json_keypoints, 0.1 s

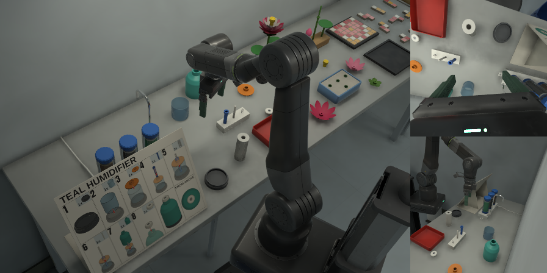R 449 -225 228, 0 0 -100, 0 100 0, 110. Base. Camera -10 719 1251, 29 -59 -75, -86 -51 6
{"arm": {"points": [448.9, -225.2, 347.5, 448.7, -290.0, 227.5, 448.7, -160.0, 227.6]}, "base": [0.0, 0.0, 0.000]}

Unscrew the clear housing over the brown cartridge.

{"arm": {"points": [448.8, -224.8, 350.9, 448.8, -289.7, 230.8, 448.8, -159.7, 230.9]}, "base": [-0.1, 0.0, 0.000]}
